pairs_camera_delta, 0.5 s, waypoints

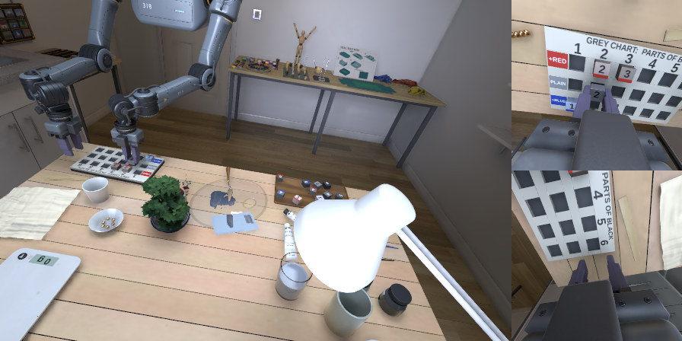R -668 -78 875, -13 79 60, -13 58 -80, 38. L -475 -48 921, -14 79 60, -98 -20 4, 24. Base. Camera 616, 13 -79 -59

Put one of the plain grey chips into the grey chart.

R: position x=+0 y=+0 z=+0 | L: position x=-1 y=+5 z=+4 rotation rx=+0.1 ry=+0.1 rz=+0.0 grip=-24 | base forward=+0 left=+0 turn_left=+0.0
